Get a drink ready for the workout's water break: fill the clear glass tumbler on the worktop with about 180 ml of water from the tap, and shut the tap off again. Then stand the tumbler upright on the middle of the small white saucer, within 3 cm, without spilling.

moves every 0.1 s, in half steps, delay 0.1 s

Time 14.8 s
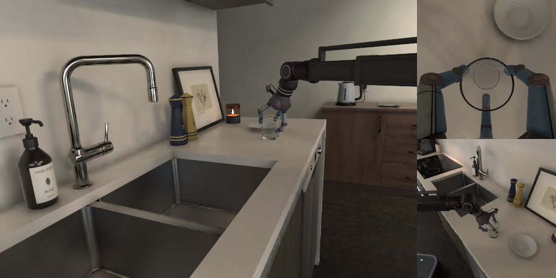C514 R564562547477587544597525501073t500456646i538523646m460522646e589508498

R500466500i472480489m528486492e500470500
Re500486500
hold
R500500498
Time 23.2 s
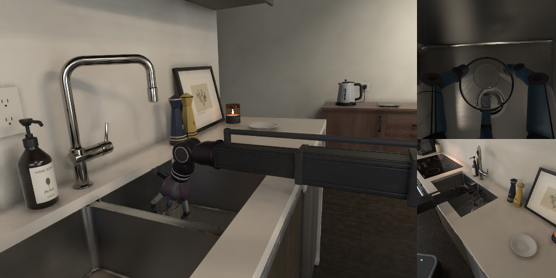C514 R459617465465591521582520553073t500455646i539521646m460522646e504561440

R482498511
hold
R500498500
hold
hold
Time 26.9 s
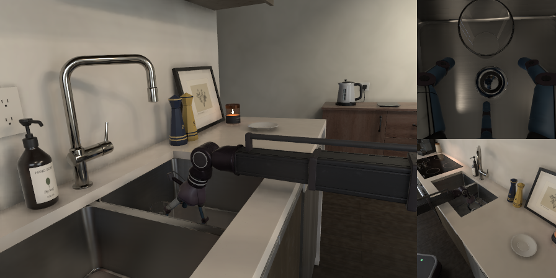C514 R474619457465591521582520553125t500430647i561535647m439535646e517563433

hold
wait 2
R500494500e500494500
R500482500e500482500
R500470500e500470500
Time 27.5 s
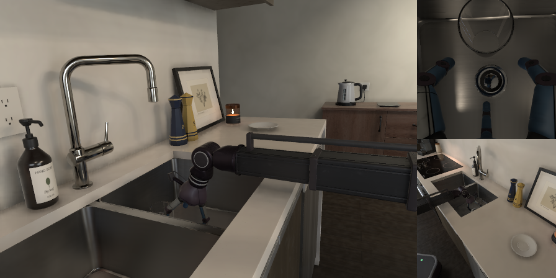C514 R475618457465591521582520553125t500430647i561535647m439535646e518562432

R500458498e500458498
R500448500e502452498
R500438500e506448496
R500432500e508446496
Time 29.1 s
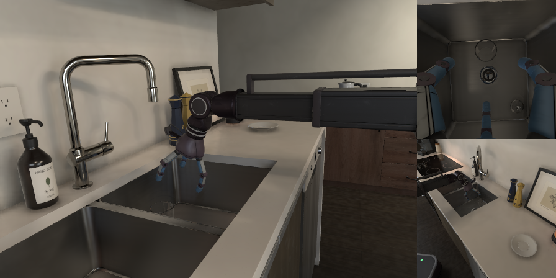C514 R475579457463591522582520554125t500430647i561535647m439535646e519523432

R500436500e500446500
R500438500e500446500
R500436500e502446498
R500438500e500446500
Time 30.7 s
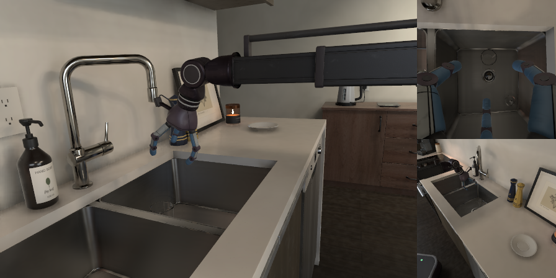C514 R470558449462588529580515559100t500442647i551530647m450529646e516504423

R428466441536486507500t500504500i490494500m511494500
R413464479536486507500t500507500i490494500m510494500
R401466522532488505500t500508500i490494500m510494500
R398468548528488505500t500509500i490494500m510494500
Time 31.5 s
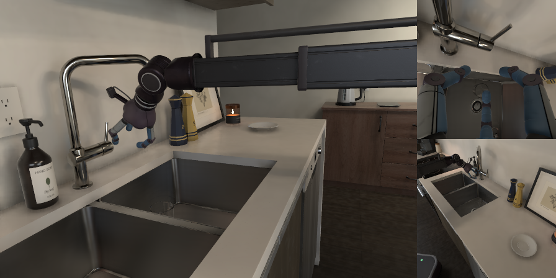C514 R438547452450569553569495572056t500461647i530517647m470517647e494504411

R443478534516494503500t500501500i499499500m501500500
R459484525512496502500t500503499i497498499m503499499
R477490515t500502500i503502500m497502501
hold
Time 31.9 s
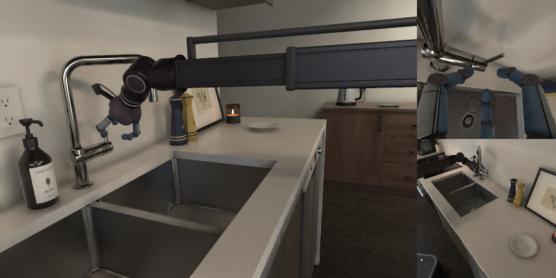C514 R428543459447563557567489574047t500467646i526515646m474515646e484504415

hold
hold
hold
R494500506t500502500i498499500m502498500
R487500516t500504500i497498500m504497500
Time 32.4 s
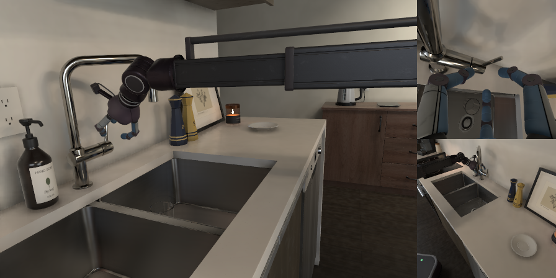C514 R428543459447563557567489574050t500467646i528517646m472517647e484504415

R477500529i497498500
R471500539t500504500i497498500m504498500
R466500543t500504500i497498500m504498500
R466500543t500504500i497498500m504498500
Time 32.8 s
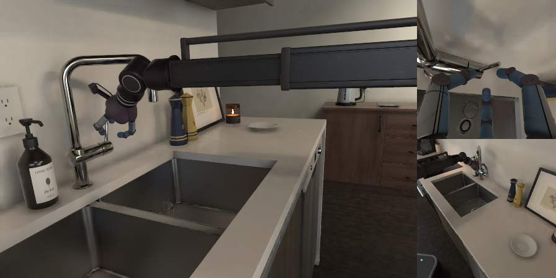C514 R424543463447563557567489573042t500471646i525515646m476514647e480504419

R469500537t500504500i497498500m504498500
R473500531t500504500i502499500m504498500
R479500525t500504500m504498500
R487498520t500504501m504497500
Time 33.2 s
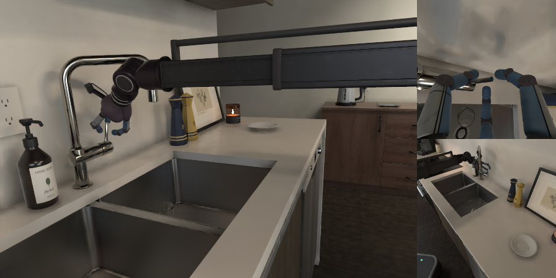C514 R419543470447563557567489573033t500476646i522513646m480512647e474504426

Rt500504501m504497500
R498500504t500505500m504497500
Rt500506500i501501501m505498500
Rt500506500m505498500
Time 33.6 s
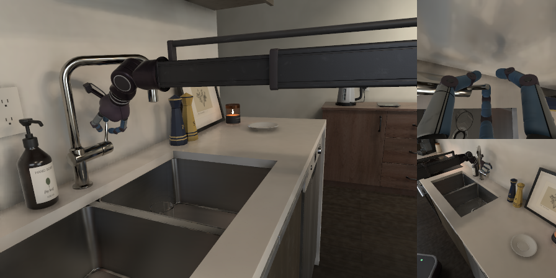C514 R417543473447563557567489574027t500481647i525514646m485508647e472504428

Rt500505500m505498500
Rt500506500m505497500
Rt500506500m505497500
Rt500506500m505497500
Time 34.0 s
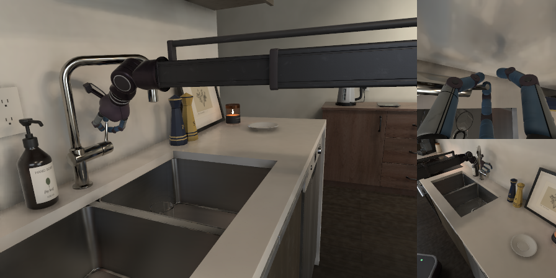C514 R417543473447563557567489574020t500488647i526515647m490506647e472504428

Rt500506500m505497500
Rt500506497i490495497m508495495
R504498498t500502499i495497500m503498499
R514498493i496497500
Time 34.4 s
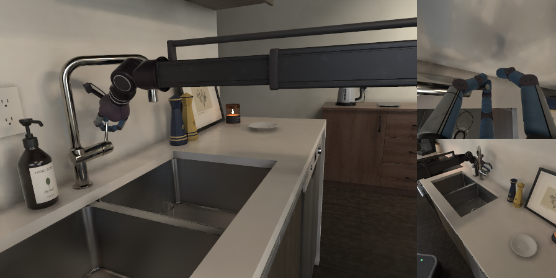C514 R417543473447563557567489574012t500493648i524514647m494504648e472504428

R524498489i497498501
R531500485i496498500
R530500487i495498500m502498499
Ri495497500
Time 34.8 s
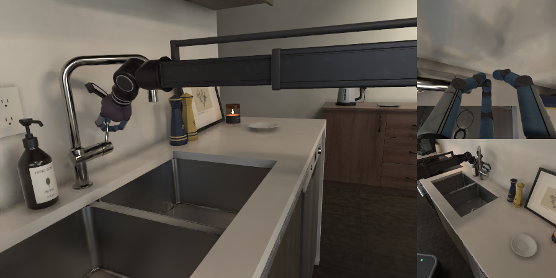C514 R420543471447562557567489574009t500490649i518510647m495503648e476504426

Ri496497500
Ri495497500
Ri495497500
Ri495497500
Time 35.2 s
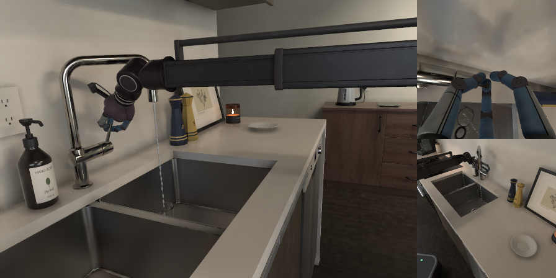C514 R421543470447562557567489573004t500490649i512507647m495503647e477504426

Rt500500497i497499499m496502499
R504500498t500493497i504502499m491505499
R502500500t500487496i509505499m487508499
R500500500t500488497i509505500
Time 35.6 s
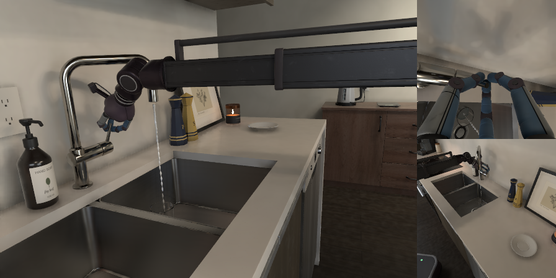C514 R421543471447563557567489573010t500485647i511506646m490506646e477504426

hold
R502500498t500500501
R510500492t500503502
R519500485
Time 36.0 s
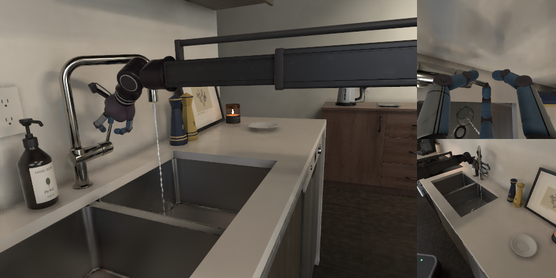C514 R422543470447563557567489573028t500476645i518510646m482511646e478504426

R527500479
R529498477
R529500477
hold
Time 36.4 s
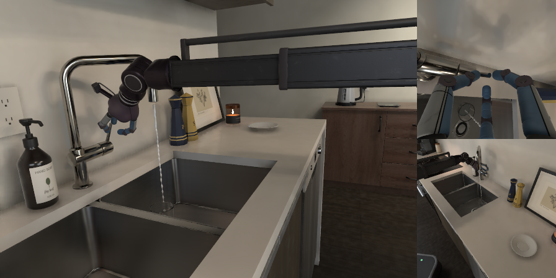C514 R426543467447563557567489574027t500478647i519510646m481511646e483504422

R508500492
hold
hold
hold
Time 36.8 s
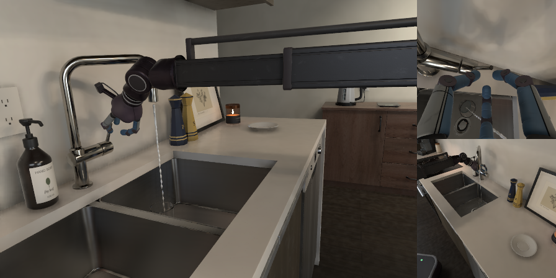C514 R428543465447563557567489573027t500478647i519510646m481511646e484504421

R498500500t500505500i496498500m504498500
R496500502
Rt500505500m504498500
Rt500505500i496498500m504497500
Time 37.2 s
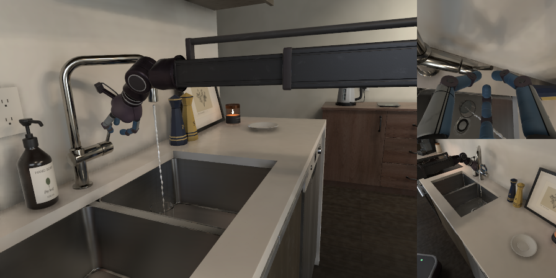C514 R428543466447563557567489573021t500482647i516509646m484510646e483504421

Rt500505500i496498500m504497500
Rt500505500i496498500m504497500
Rt500505500i496498500m504498500
Rt500505500i496498500m504498500
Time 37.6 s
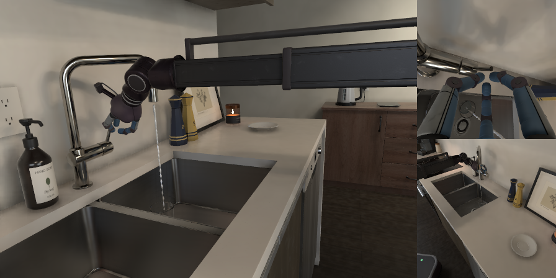C514 R427543466447563557567489573011t500488647i512507646m488507646e483504421

Rt500505500i496498500m504498500
Rt500505500i496497500m504497500
Ri496497500m504497500
Ri495497500m505497500
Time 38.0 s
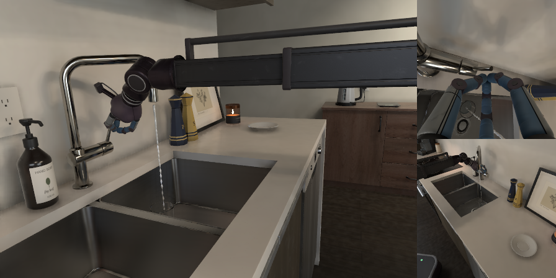C514 R428543466447563557567489573001t500493647i508505647m492505647e483504421

Rt500506497i495497497m506496497
Rt500506497i494496496m506496496
Ri495497497
Ri494496496m506496496
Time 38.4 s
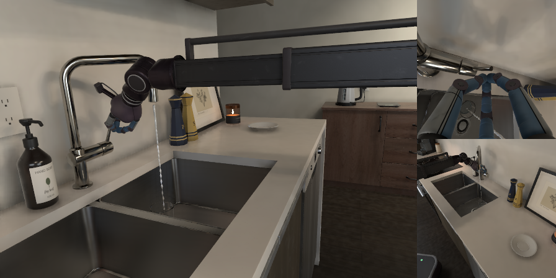C514 R428543466447563557567489573000t500494648i507504647m493504648e483504421

Ri494496497
hold
hold
Rm506497497
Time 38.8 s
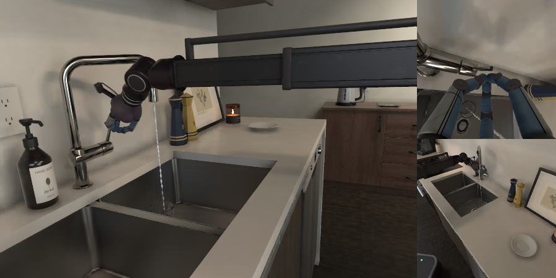C514 R427543466447563557567489573000t500494648i507504647m493504647e483504421

Rt500505497
Ri495497497
hold
hold
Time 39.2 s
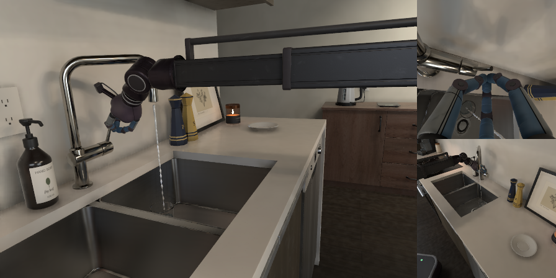C514 R427543466447563557567489573000t500494647i507504647m493504647e483504421

hold
hold
Rm505497497
hold
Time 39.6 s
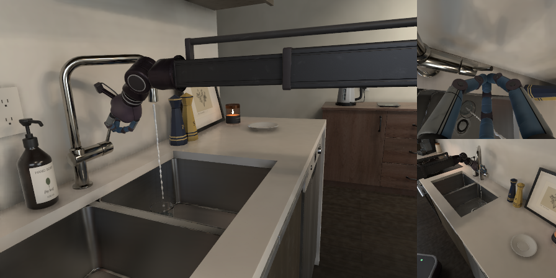C514 R427543466447563557567489573000t500494647i507504647m493505647e483504421

Rt500504498
Ri495497497
hold
hold
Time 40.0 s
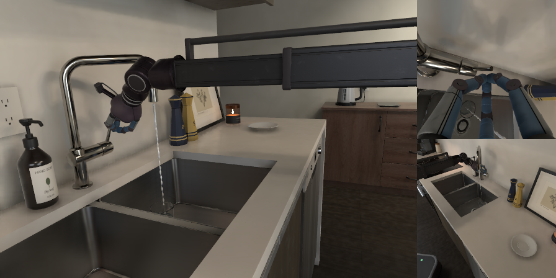C514 R427543466447563557567489573000t500494647i507505647m493505647e483504421

hold
hold
hold
hold
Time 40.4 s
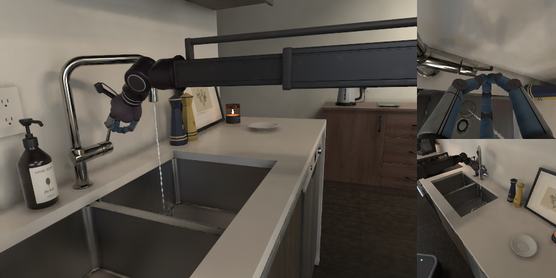C514 R427543466447563557567489573000t500494647i507505647m493505647e483504421

R498500500
Rm505498497
R498500502
R496500502i495498497
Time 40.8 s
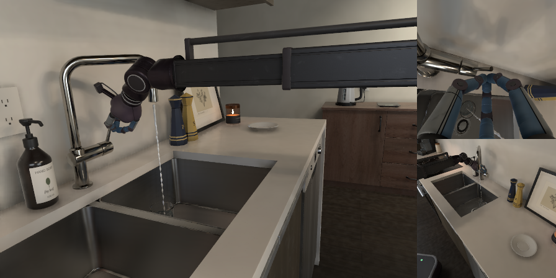C514 R427543466447563557567489573000t500494647i507505647m493505647e483504421

R488500508
R478500511
R474500513
R472498513t500506496i491494494m509494494
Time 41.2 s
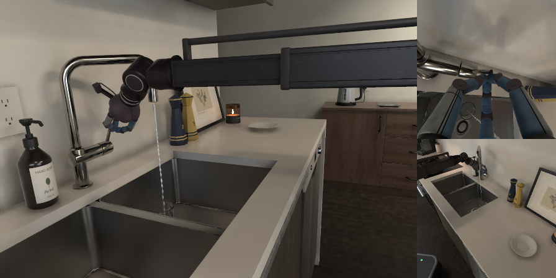C514 R426543467448563557567489573000t500495646i507505647m493505647e481504422

R474500513t500513491i481488486m519488486
R476500513t500519486i473484477m527484477
hold
Rt500512492i481488485m519488485
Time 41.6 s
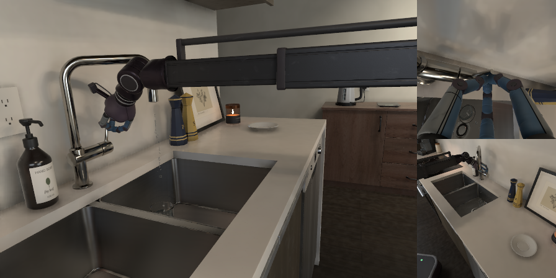C514 R422543468448563557567489573000t500497644i505506646m495506646e478504424

Rt500516488i476485478m525485478
hold
Rt500515488i476486479m524486479
Rt500509493i482489487m518489486
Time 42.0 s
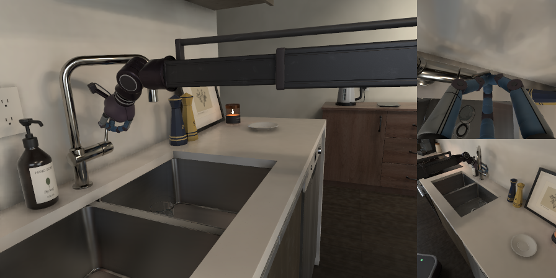C514 R422543468448563557567489573000t500498643i505506645m495506646e477504424

R488498506t500490502i505503502m495503502
R484498507t500491503i503502503m497502503
Rt500491503i503502502m497502502
Rt500489505i501500501m500499501
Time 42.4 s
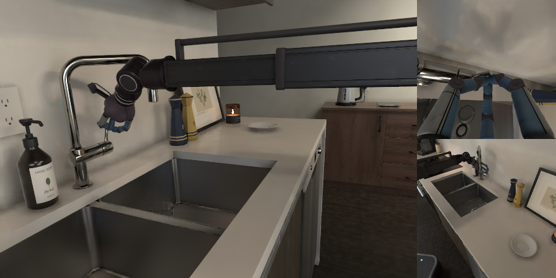C514 R422543469448563557567489573001t500497641i508508647m492508647e477504424

Rt500490506i498498500m503497500
Rt500490506i498497500
Rt500486506i497497500m503497499
R488500504i501499499m500499499
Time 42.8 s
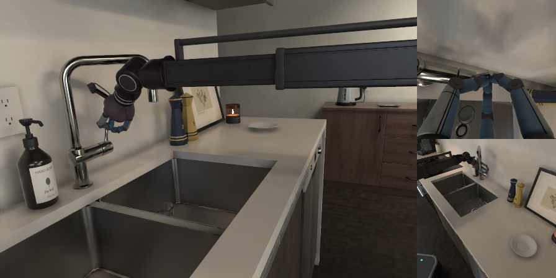C514 R422543469448563557567489573000t500497640i508507648m493507648e477504425

R498500498t500474509i514507503m487506503
R510500488t500454510i535520504m465519504
R529504473496500502500t500434507i552530499m447530499
R543508462494502500500t500445501
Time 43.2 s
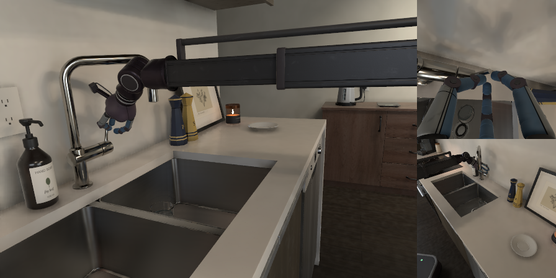C514 R423543469448563557567489573028t500481646i521513651m480512651e478504424

R566514446488504500500t500471495i527515494m472516494
R579518431484506499500t500490497m488506496
R581522421480508499500i505502498m495502498
R581524417478508499500
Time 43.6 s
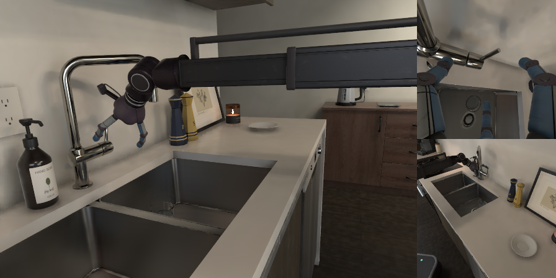C514 R433545459448566554568494573130t500426646i562537647m437537647e488504417

R579524419476508499500
R581526425474508499500t500501500i500499500m501500500
R586528451472510499500
R591528485468512499500
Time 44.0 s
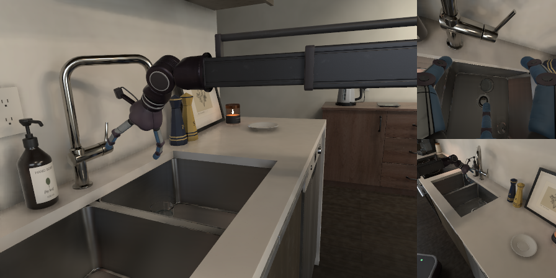C514 R449550443451575546572505569132t500426646i564537646m436537647e504504407

R591528531466512499500
R584526561466512499500
R574522571470510499500
R560516562476508499500
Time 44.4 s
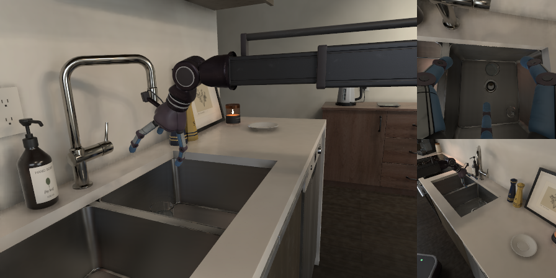C514 R464555446454582535577517562132t500426646i564537646m437537647e515504415

R546512548482506499500
R533508535486506499500
R519506523
hold
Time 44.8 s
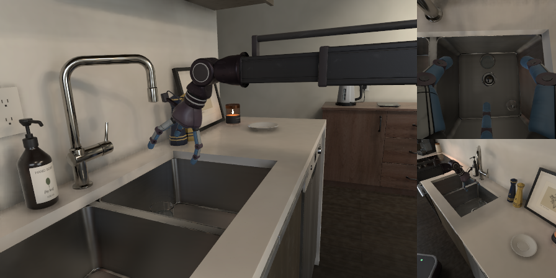C514 R473557456456586525580525555132t500426646i564537646m437537647e523504429

R502500502
R500500500500500500500
hold
hold
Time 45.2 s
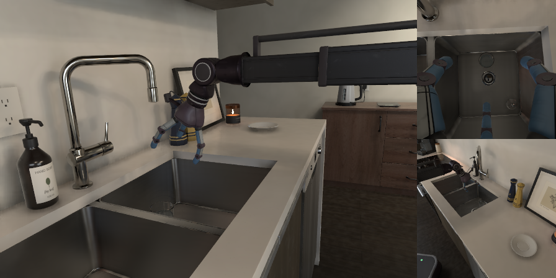C514 R474557457456586525580525555132t500426646i564537646m437537647e523504429

R500504500
R500514500e500514500
R500526500e500526500
R500538500e500536500
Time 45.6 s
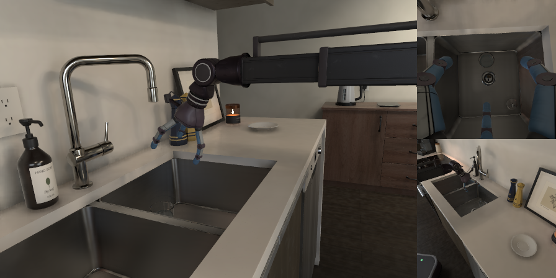C514 R474559457456586525580525555132t500426646i564537646m437537647e523506430

R500546500e500546500
R500556500e496550502
R500566500e494552504
R500566500e494554504
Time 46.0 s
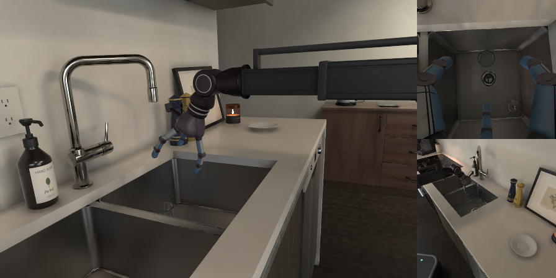C514 R474566457456586525580525555132t500426646i564537646m437537647e523513430

R500566500e496554504
R500562500e500554500
R500564500e498554502
R500564500e498554500
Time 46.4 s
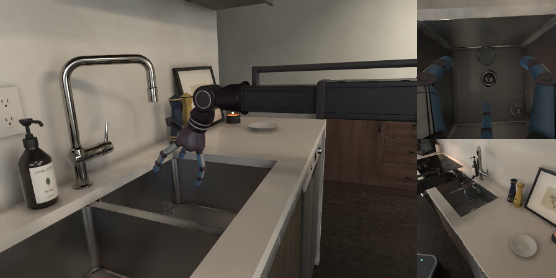C514 R474578457457587524580524554132t500426646i564537646m437537647e522525430

R500564498e500554500
R500562498e500554500
R500562500e500554500
R500562500e500554502
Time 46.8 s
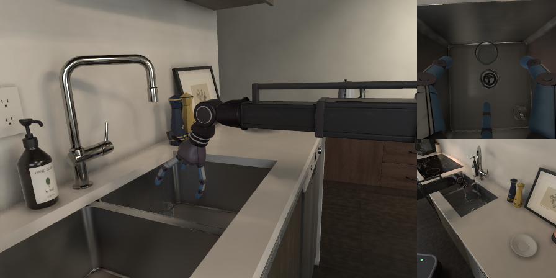C514 R474588457458587524580524554132t500426646i564537646m437537647e522535430

R500564500e498554502
R500564500e498554502
R500564500e498554502
R500562500e500554500
